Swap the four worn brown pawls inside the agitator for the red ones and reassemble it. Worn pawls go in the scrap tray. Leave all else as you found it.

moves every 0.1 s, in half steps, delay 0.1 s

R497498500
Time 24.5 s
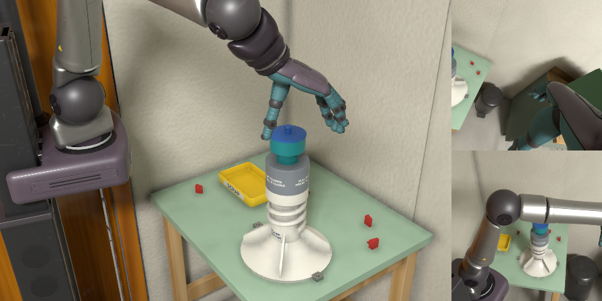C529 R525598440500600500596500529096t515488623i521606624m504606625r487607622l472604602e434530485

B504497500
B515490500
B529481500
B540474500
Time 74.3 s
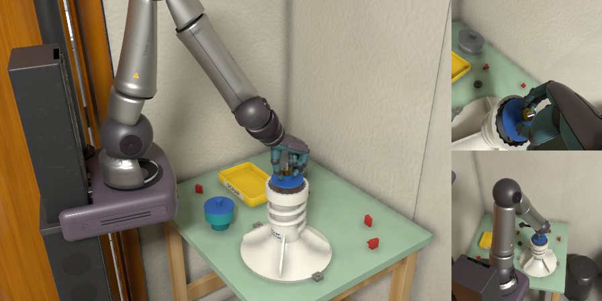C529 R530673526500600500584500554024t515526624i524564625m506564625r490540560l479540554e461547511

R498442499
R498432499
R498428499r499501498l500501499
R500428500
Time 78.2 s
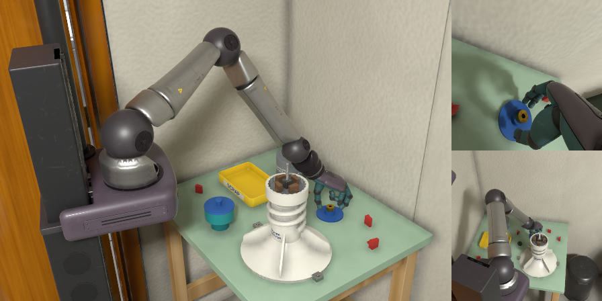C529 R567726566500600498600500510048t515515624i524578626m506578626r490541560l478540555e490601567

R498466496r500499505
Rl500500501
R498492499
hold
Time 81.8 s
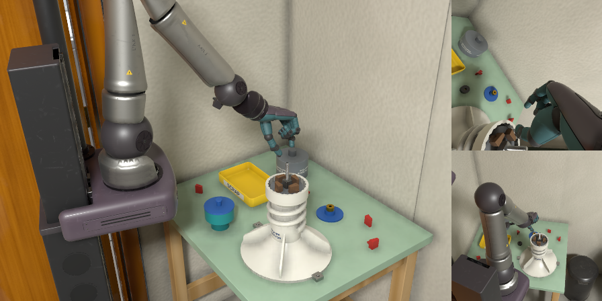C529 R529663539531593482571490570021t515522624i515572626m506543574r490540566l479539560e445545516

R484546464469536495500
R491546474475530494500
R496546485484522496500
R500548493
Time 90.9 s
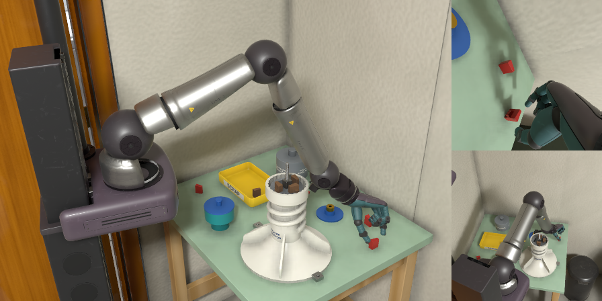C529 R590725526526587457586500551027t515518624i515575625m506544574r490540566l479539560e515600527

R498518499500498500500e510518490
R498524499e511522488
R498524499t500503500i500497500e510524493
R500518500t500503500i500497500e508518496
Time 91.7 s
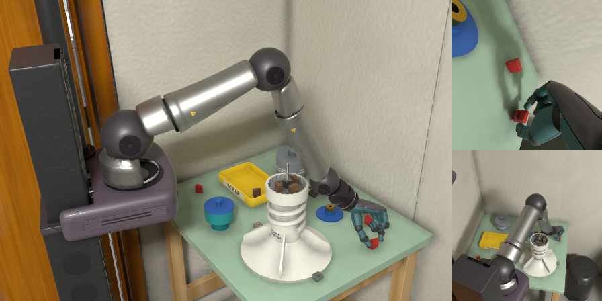C529 R590730526526587457585500552016t515525624i515568625m506544574r490540566l479539560e517604525

Rt500503500i500497500
Rt500503500i500497500
Rt500503500i500497500
Rt500498500i500499500
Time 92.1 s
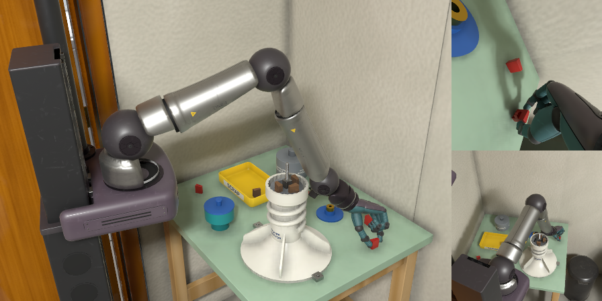C529 R590730526526587457585500552011t516528624i515566625m506544574r490540566l479539560e518604525

Rt500506499i501494499m500500499r500500499l500500499
R498494499t501513496i502487496m500500497r500500497l500500497
R498478499t501520494i502482494
R496454502i502483494m500500497r500500497
R486422509i503482494m500500497r500500497l501501498
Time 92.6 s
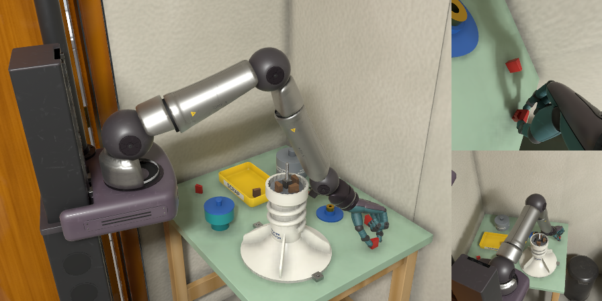C529 R590728526526587457585500552009t515530624i515564625m507544572r490540563l479539557e517602525

R470394521i503482494m500500497l501501498
R451376531501498498500t502518494m500500497r500500497l501501498
R435366539501496498500m500500497r500500497l500500498
R417368544501494496500
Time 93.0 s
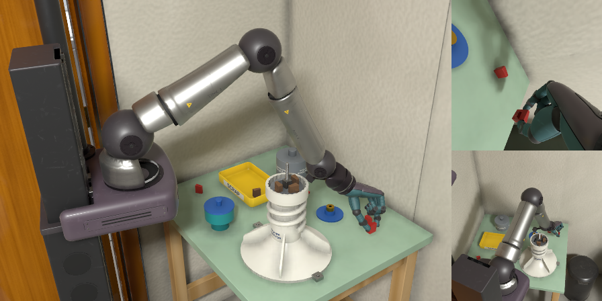C529 R587715529527586457585500553009t515530624i516563625m507544568r490540561l479540555e511591528

R407370544501490496500m500500497r500501497l500500498
R396376541502488494500
R391378535502488494500m500500497l500501498
R383384529502488494500e380398482
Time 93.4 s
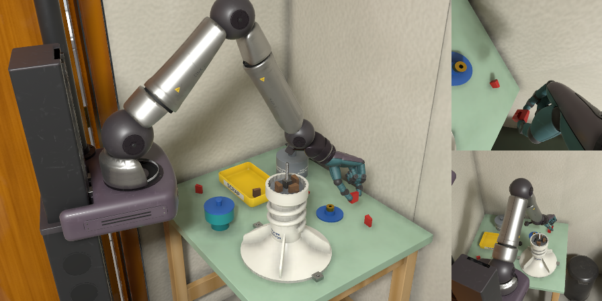C529 R574695536531586459583497556008t515530624i515564625m507544565r491541558l479540553e496572530

R378390523501490496500m500501498r499501499e370406478
R370398513500496497500e360414476
R365408499499502502500
R360422483498508506500r500502499l500501499
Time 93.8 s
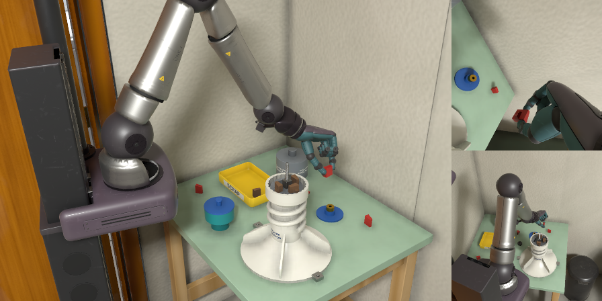C529 R555677541536585462579494561009t515530624i515564625m507545563r490542557l478541552e476556527

R360442466497514510500
R376472453497514510500
R401500449497512510500
R436526459
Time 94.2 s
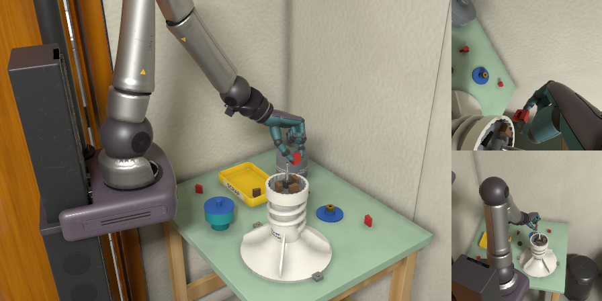C529 R534667537531586459582497557009t515530624i515564625m507545562r490543556l478542551e454547520

R464542474
R485548487
R495546494
R498532496
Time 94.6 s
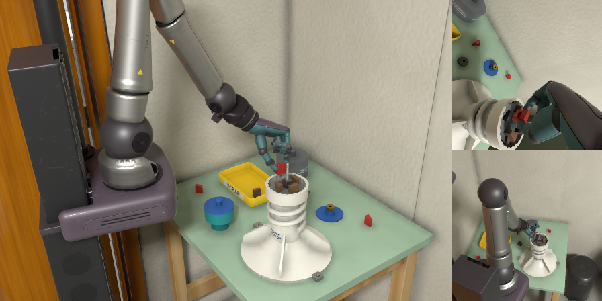C529 R526672532527586458584500554009t515530624i515564625m507545562r490543556l478542551e454547520

hold
R498506499
hold
hold
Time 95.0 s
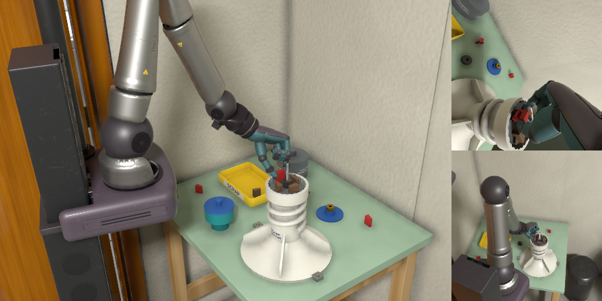C529 R525676532527586457584500554009t515530624i515564625m507545562r490543556l478542551e458548523

hold
R501500496501500496500
R501502496502500494500
R499504494
R500506497502498497500
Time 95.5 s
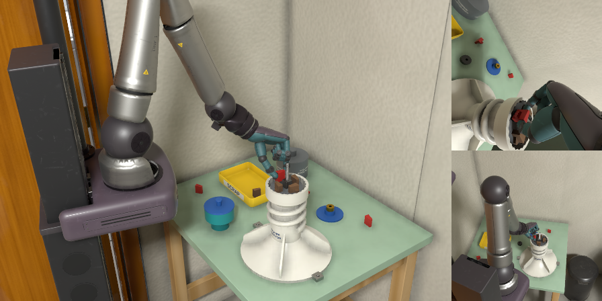C529 R526676532528586458584499554009t515530624i515564625m507545562r490543556l478542551e459549523

R500508497
R498512499
R498514499
R498512499
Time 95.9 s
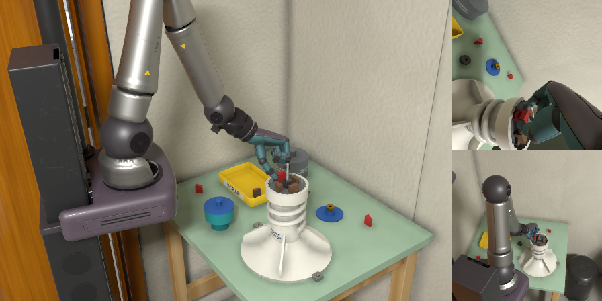C529 R526677532530586459584497555009t515530624i515564625m507545562r490543556l478542551e461549524

R500508497
hold
hold
R498500499
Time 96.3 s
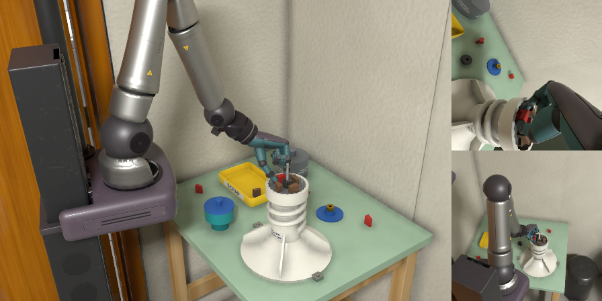C529 R526679531530586459584497555009t515530624i515564625m507545562r490543556l478542551e463550525

hold
hold
Rt501514496i502486496
R500498497t501505499i501495499
R500496497t500499500i500501500
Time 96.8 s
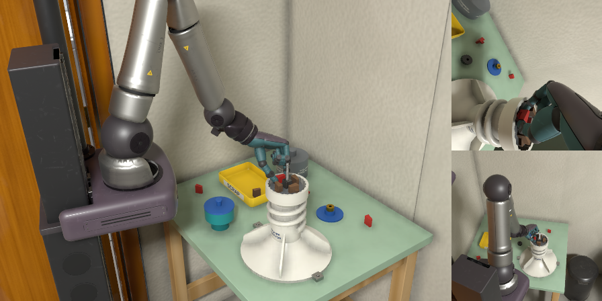C529 R526679532530586459584497555009t515530624i515564625m507545562r490543556l478542551e463550525

R500492497t500497500i500503500
R498476499t500495500i500505500
R500458497503500500500t500493500i500506500m500499505r500498504l500498503
R501436491510502503500m500499506r500499503l501497505
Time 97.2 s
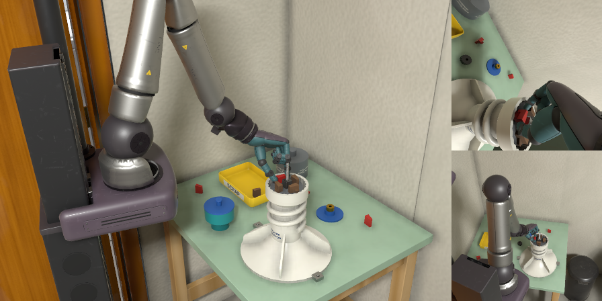C529 R526677532530586459584498555015t515526624i515568625m507545563r490543556l478542551e462550524

R506420482520506507500m499501507r500498507l501497505
R511410471529508514500m499500506r500499504l501499505
R517406463539508518500m500500505
R522414459544506522500m500500502r500500502l500500503
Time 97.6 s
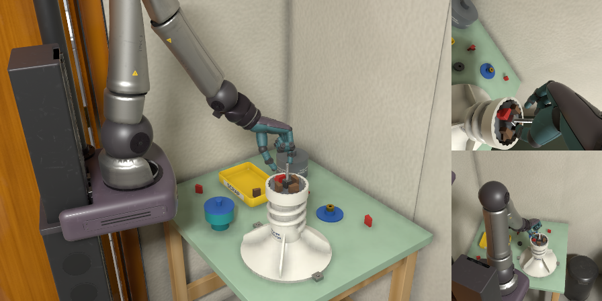C529 R527664529523592469586496551021t515522624i515572625m506544572r490541562l479539558e445544510

R524428456546502525500m500500502r500500502
R525464454542496530500r500500502
R527504455537492534500r500500502
R526546464529490528500m500500501e603512549
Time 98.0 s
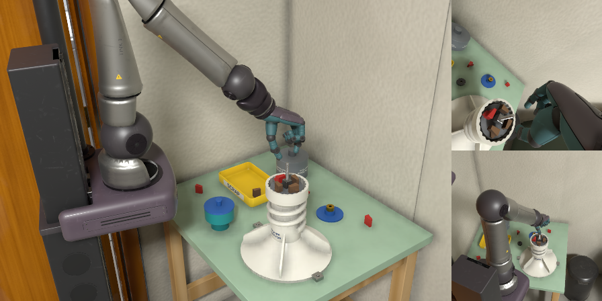C529 R530656523510599489586497550021t515521624i515572625m506544573r490541564l478539559e440544505

R520580475519492518500r500499501
R513590485511496508500
R507584490
R502568494
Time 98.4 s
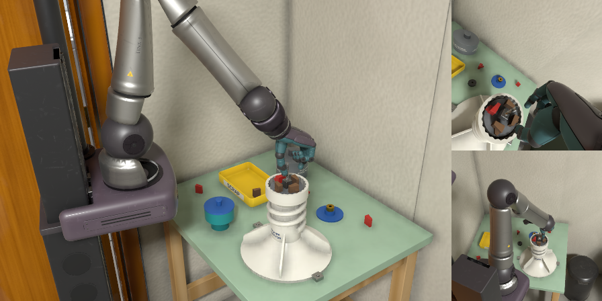C529 R533668520500600499585501553021t515521624i515572625m506544574r490540566l478539559e456546512

R500556497
R497542498
hold
hold
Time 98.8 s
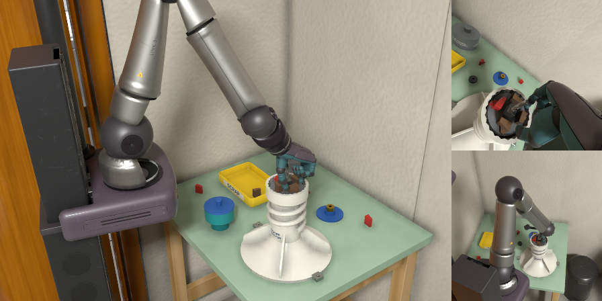C529 R533677520500600500585500553021t515521624i515572625m506544574r490540566l478539559e467550515

hold
R498500499
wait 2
Rt500504500i500495500
R497502500
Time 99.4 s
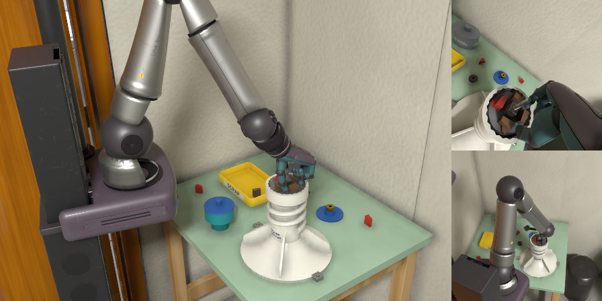C529 R533678520500600500585500553021t515521624i515572625m506544574r490540566l478539559e469550516

hold
R497504500500498500500t500503500i500495500
Rt500503500i500495500
R498502499i500495500
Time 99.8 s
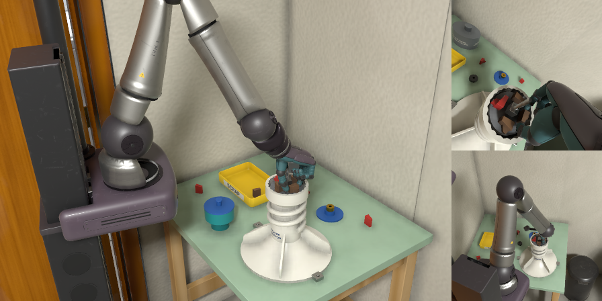C529 R533678520500600500584500554014t515526624i515566625m506544574r490540566l478539559e470551516

Rt500503500i500495500
Rt500499501i500499500
Rt501506499i501492498m500500499r500500499
Rt501514496i502485495m500500497r500500497l501500497
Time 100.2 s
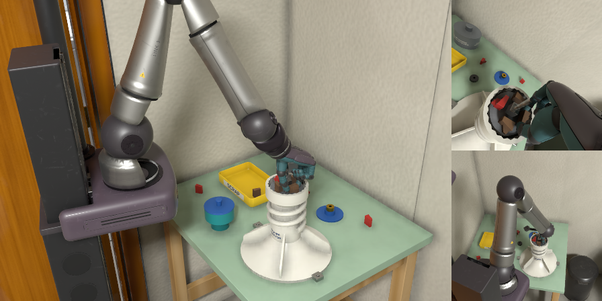C529 R533678520500600500584500554012t515526625i515564626m506544574r490540566l478539559e470551516

Rt502520494i503481493
Rm500500497r500500497
Rt501520494i503480493m500500497r500500497l501501497
R498488499m500500497
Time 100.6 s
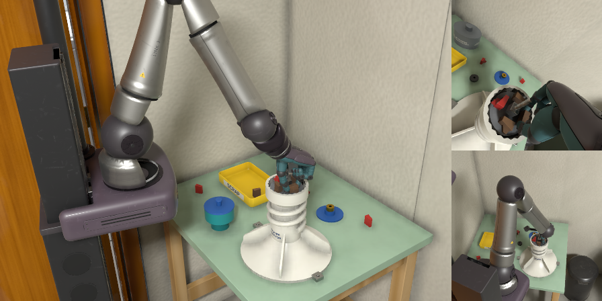C529 R533678520500600500584500554009t515528624i515562625m506544571r490540562l479539556e470551516

R498472499m500500497r500500497
R498456499t502520494m500500497r500500497l500500498
R498444499
R500430500m500500497r500501498l500500498
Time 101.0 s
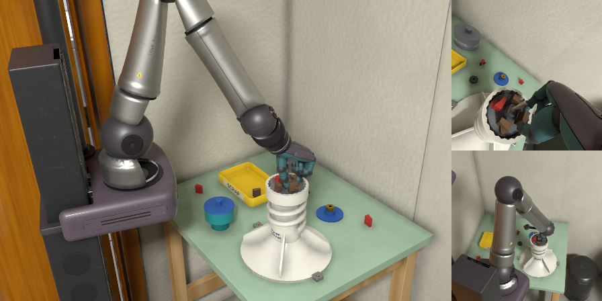C529 R533674520500600500584500554009t515528624i515562625m506544567r491540559l479540553e467549515

R500412503499502502500
R498400513496502505500m500500497r499501499l500501499
R499396526494504508500
R497416545492506511500m500501498r499501499l500501499
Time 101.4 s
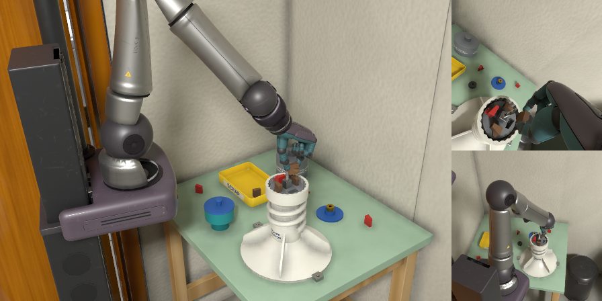C529 R532659522498600499584502554009t515528624i515562625m507544564r490541557l479541552e450545510

R497446566491510513500
R493490591492510514500
R489528615492510514500r500502499l500501500
R484560629495508511500
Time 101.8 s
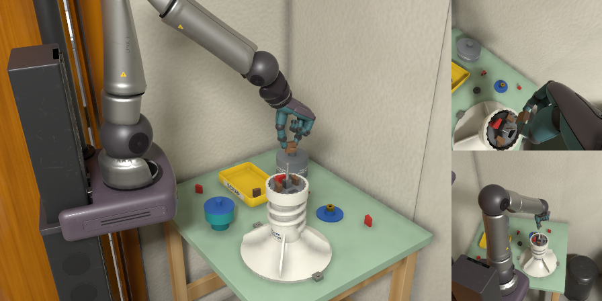C529 R532653532492600495586509550010t515528624i515562625m507545562r490542557l478541551e445544510

R477580634495506506500
R473592633
R470598631500502500500
R468600627502502497500
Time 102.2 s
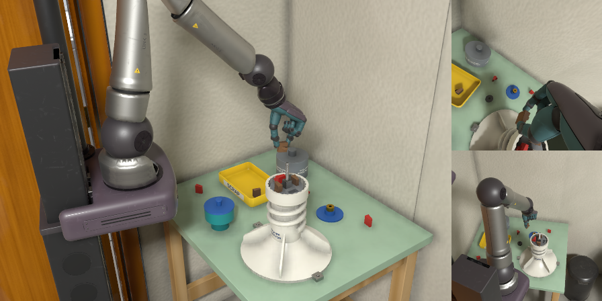C529 R529666553488599492587514547010t515528624i515562625m507545562r490543556l478542551e452547521

R466602623504502495500
R465604620506500492500
R464606619506500492500
R462608618507498490500
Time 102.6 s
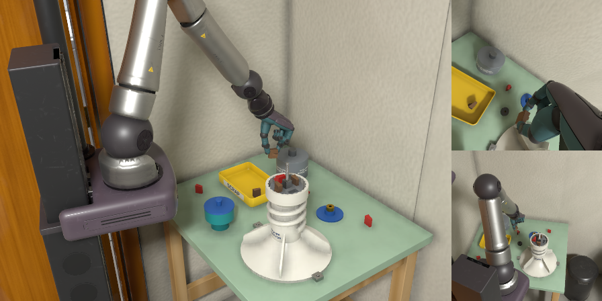C529 R524682573490599494588512547010t515528624i515562625m507545562r490543556l478542551e460553537

R461610615507498490500e551576591
R461612612508498489500e548586591
R461614610508498489500e540596595
R464618602507500490500e533602595
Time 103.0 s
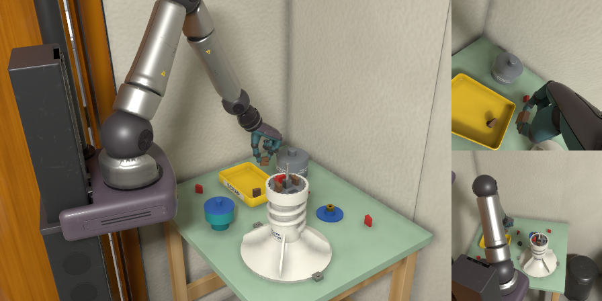C529 R518699591495600497588506548010t515528624i515562625m507545562r490543556l478542551e468565551

R467618590506498492500
R474612567
R484602540
R490584520
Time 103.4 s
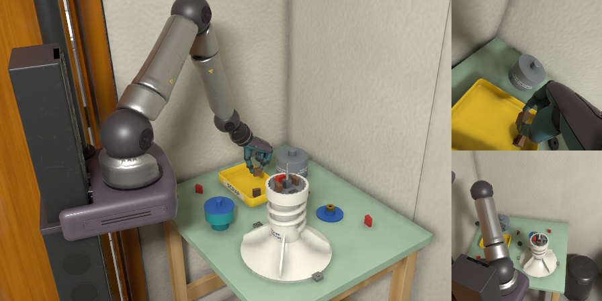C529 R514718605499600499587501549010t515528624i515562625m507545562r490543556l478542551e473581566

R495566506501500498500
R497542500
R498522499
hold
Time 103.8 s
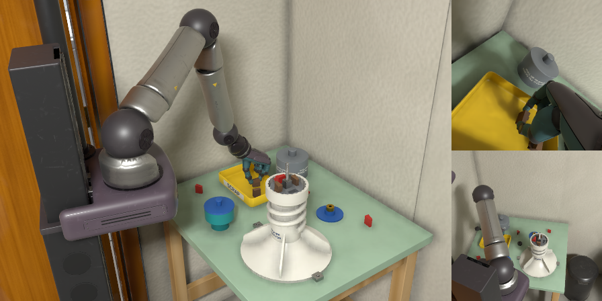C529 R513728607500600500587500549010t515528624i515562625m507545562r490543556l478542551e477591571

hold
R500502497
hold
Rt502519494i503482494
Rt501509498i501491498
